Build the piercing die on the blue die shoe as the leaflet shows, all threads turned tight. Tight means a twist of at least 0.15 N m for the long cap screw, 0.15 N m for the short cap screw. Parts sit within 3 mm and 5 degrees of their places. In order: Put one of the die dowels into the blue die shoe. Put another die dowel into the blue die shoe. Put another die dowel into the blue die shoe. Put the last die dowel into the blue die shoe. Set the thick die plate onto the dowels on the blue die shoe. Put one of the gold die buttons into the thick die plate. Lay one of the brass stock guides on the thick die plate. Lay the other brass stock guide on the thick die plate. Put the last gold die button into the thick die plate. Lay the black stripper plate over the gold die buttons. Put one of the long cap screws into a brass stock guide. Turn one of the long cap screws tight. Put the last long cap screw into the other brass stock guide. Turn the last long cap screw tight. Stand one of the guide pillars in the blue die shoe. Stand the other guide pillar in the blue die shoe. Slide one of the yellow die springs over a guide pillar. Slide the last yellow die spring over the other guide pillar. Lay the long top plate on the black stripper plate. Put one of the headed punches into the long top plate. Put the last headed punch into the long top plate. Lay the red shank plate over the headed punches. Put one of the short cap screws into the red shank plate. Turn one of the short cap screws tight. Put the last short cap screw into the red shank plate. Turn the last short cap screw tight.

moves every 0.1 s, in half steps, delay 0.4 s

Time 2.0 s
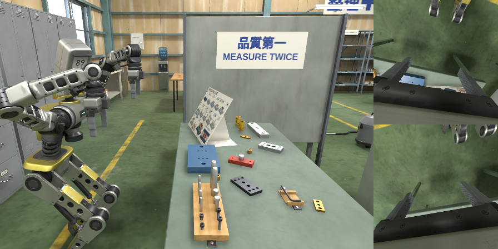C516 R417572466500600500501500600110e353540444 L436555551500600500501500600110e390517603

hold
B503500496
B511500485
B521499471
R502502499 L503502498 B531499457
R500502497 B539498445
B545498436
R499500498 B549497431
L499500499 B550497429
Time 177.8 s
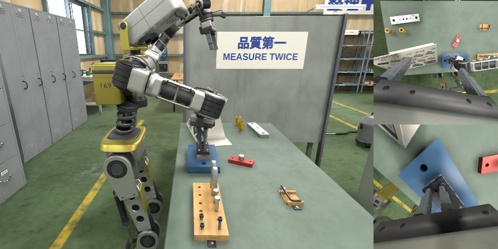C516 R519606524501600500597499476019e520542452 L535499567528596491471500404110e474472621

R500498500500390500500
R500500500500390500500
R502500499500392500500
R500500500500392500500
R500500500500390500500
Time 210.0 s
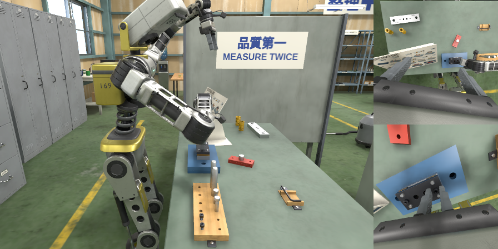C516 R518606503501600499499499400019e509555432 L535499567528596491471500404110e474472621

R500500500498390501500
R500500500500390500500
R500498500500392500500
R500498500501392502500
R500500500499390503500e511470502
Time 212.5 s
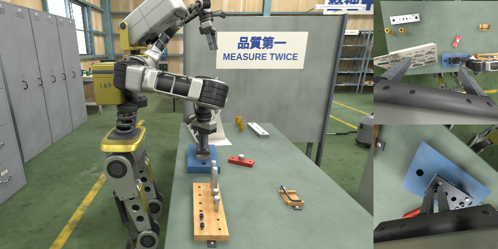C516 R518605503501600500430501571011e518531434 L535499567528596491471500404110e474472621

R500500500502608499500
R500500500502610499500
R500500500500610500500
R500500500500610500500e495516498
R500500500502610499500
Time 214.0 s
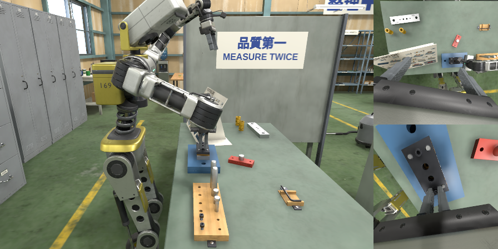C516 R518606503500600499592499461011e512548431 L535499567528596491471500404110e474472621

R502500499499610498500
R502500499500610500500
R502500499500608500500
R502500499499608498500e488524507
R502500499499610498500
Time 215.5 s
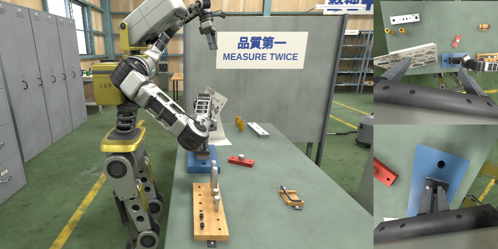C516 R518606503500600500411500454011e503564434 L535499567528596491471500404110e474472621

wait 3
R500500500500500500510
R500500500500500500508
hold
hold
R500500500500488500500
R500500500500448500500
R502500499500408500500
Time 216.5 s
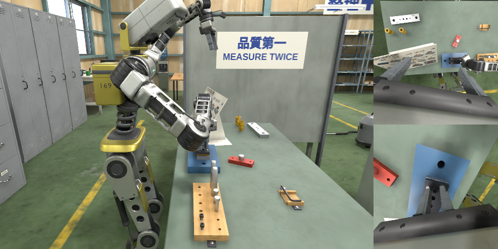C516 R518606503500600500411500454019e503564434 L535499567528596491471500404110e474472621

R500500500500392500500
R500500500500392500500
R500500500500392500500
R500500500500390500500
R500500500500390500500
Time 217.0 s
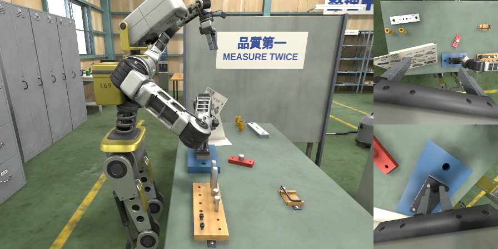C516 R518606503500600500443500418019e506559432 L535499567528596491471500404110e474472621

R500500500500392500500
R500500500500392500500
R500500500498390501500
R500500500498390501500
R500498500500390500500
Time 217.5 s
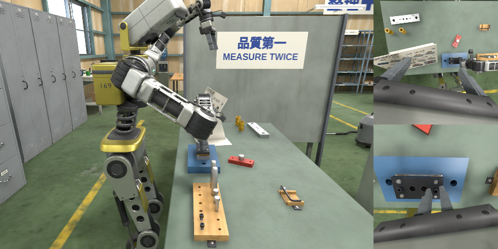C516 R518606503501600500541500409019e511552431 L535499567528596491471500404110e474472621

R500498500500390500500
R500500500498392501500
R500500500499392503500
R500500500501390502500
R500500500500390500500
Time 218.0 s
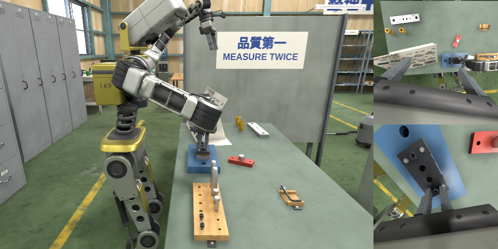C516 R518606503501600500600499490019e514545431 L535499567528596491471500404110e474472621

R500500500500392500500
R500500500500392500500
R500500500498390501500
R500500500498390501500
R500500500500390500500
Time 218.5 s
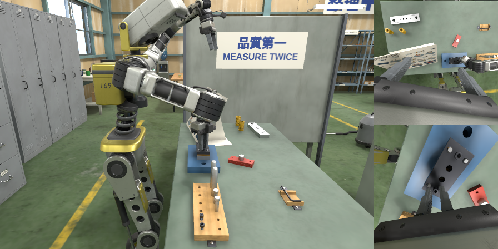C516 R518606503501600500559500581019e516538432 L535499567528596491471500404110e474472621

R500500500500390500500
R500498500498402501500
R502500499498442501500
hold
hold
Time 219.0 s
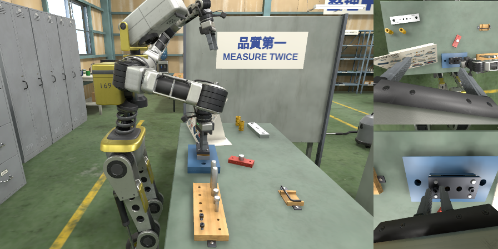C516 R518606503501600500460500592019e518533433 L535499567528596491471500404110e474472621

R498500501500500500482
hold
hold
hold
R500500500500512500500
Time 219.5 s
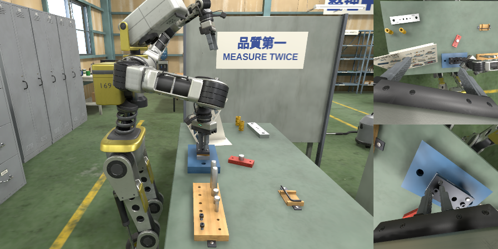C516 R518606503501600500430501571016e518532434 L535499567528596491471500404110e474472621

R500500500500552500500
R500500500500590500500
R500500500502606499500
R500500500502608499500e495512493
R500500500500608500500
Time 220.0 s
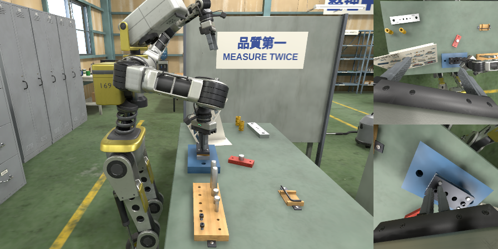C516 R518606503501600499443501582011e518532433 L535499567528596491471500404110e474472621

R500500500500610500500
R500500500502610499500
R500500500502610499500
R500500500502610499500
R500500500500608500500
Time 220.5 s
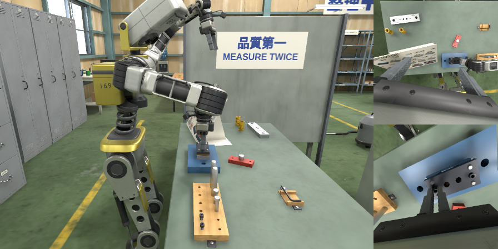C516 R518606503500600499541501591011e517537432 L535499567528596491471500404110e474472621

R500500500500608500500
R501500502501610497500
R501500502501610497500
R501500502502610499500
R501500502500610500500
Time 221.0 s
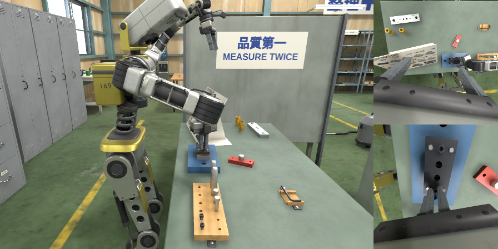C516 R518606503500600500599500511011e514544431 L535499567528596491471500404110e474472621

R503500501500608500500
R502500499502608499500
R502500499501610497500
R502500499499610498500
R502500499500610500500
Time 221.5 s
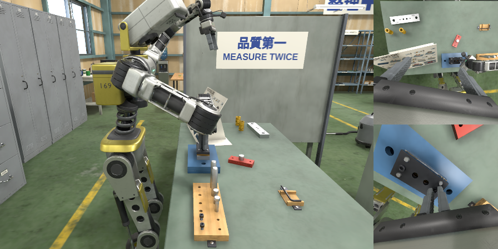C516 R518606503500600499560500420011e511551431 L535499567528596491471500404110e474472621

R502500499500610500500
R502500499499608498500
R502500499499608498500
R502500499500600500500
R502500499500560500500
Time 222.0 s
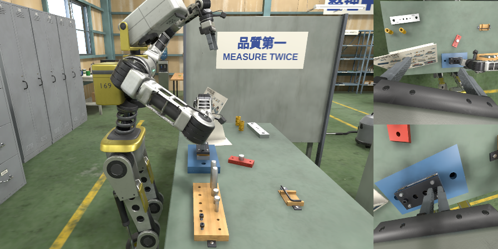C516 R518606503500600500460500408011e507559432 L535499567528596491471500404110e474472621

hold
hold
R500500500500500500500
hold
hold
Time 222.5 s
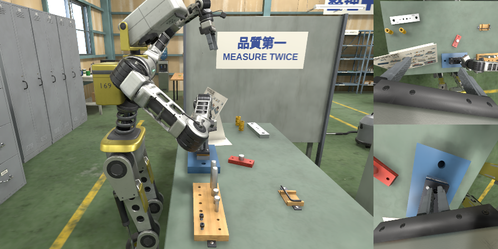C516 R518606503500600500412500453011e503565434 L535499567528596491471500404110e474472621

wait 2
R500500500500498500510
R500500500500500500508
R500500500500500500500
hold
R500500500500478500500
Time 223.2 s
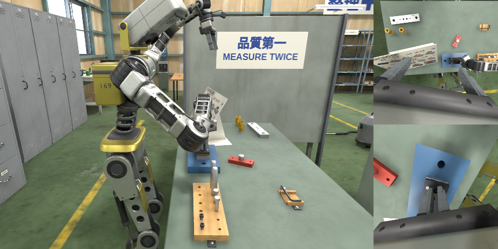C516 R518606503500600500411500454013e503565434 L535499567528596491471500404110e474472621

R500500500500434500500
R500500500500402500500
R500500500500392500500
R500500500500392500500
R500500500500392500500
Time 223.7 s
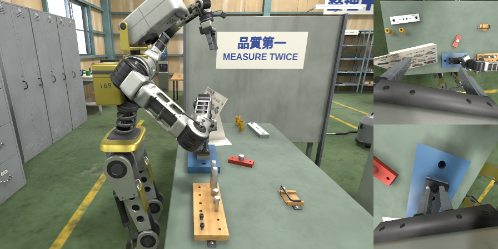C516 R518606503500600500424500435019e504563433 L535499567528596491471500404110e474472621

R500500500500390500500
R500498500500390500500
R500498500498390501500
R500500500498392501500
R500500500500392500500
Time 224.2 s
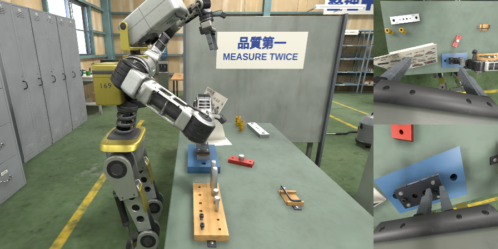C516 R518606503501600500507500400019e509555431 L535499567528596491471500404110e474472621

R500500500500390500500
R500500500500390500500
R500498500500390500500
R500498500499392503500
R500500500499392503500
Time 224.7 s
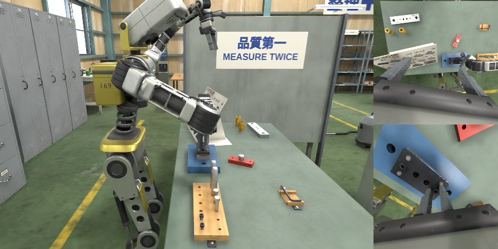C516 R518606503501600500590499456019e513547431 L535499567528596491471500404110e474472621

R500500500500390500500
R500500500500390500500
R500500500500390500500
R500500500500392500500
R500500500498392501500
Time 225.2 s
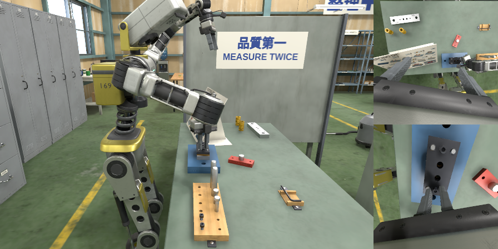C516 R518606503501600500577500564019e515541432 L535499567528596491471500404110e474472621

R500498500498390501500
R500498500500390500500
R500500500500390500500
R500500500498412501500
R502500499498456501500
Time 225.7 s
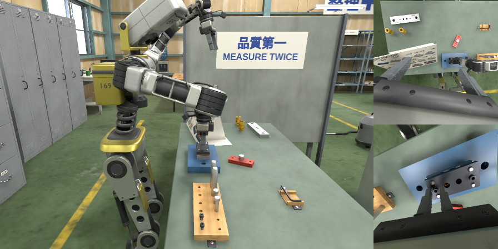C516 R518606503501600499495501600019e517535433 L535499567528596491471500404110e474472621

hold
hold
R500500500500500500482
hold
hold
